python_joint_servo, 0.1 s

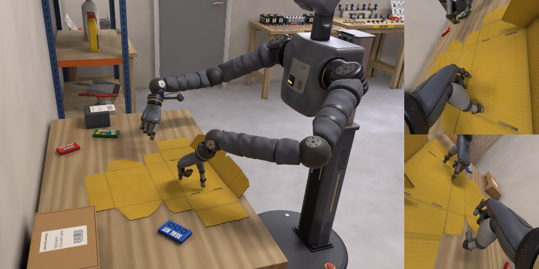R joints 57 28 -50 64 87 -60 -61, 669 -137 82, 20 10 -97, 26 95 15, 28, tips 16 17 107, 16 77 108, 7 43 74, -10 40 66, -22 39 59. L joints 59 38 -75 88 68 -49 -2, 578 115 26, -3 3 -100, -65 76 4, 55, tips 15 1 125, 15 -95 126, 6 -43 74, -10 -40 66, -21 -39 59. Torso joints 679. Base. Camera 928 1199 778, -30 -84 -45, -95 32 4
right.servo_j([0.986, 0.496, -0.881, 1.112, 1.522, -1.049, -1.073])
right.gripper.move(0.028)
right.move_thumb(0.016, 0.017, 0.107)
right.move_index(0.016, 0.077, 0.108)
right.move_middle(0.007, 0.043, 0.074)
right.move_ring(-0.010, 0.040, 0.066)
right.move_little(-0.022, 0.039, 0.059)
left.servo_j([1.034, 0.666, -1.316, 1.532, 1.179, -0.857, -0.034])
left.gripper.move(0.055)
left.move_thumb(0.015, 0.001, 0.125)
left.move_index(0.015, -0.095, 0.126)
left.move_middle(0.006, -0.043, 0.074)
left.move_ring(-0.010, -0.040, 0.066)
left.move_little(-0.021, -0.039, 0.059)
torso.move(0.679)
base.move(0.000, 0.000, 0.000)

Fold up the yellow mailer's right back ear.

right.servo_j([0.942, 0.436, -0.864, 0.979, 1.540, -1.003, -1.230])
right.move_thumb(0.016, 0.016, 0.107)
right.move_middle(0.007, 0.043, 0.075)
right.move_ring(-0.010, 0.040, 0.065)
right.move_little(-0.021, 0.039, 0.059)
left.servo_j([1.010, 0.662, -1.317, 1.538, 1.092, -0.845, 0.084])
left.gripper.move(0.051)
left.move_thumb(0.015, -0.004, 0.126)
left.move_index(0.015, -0.088, 0.127)
left.move_middle(0.006, -0.043, 0.073)
left.move_ring(-0.010, -0.040, 0.065)
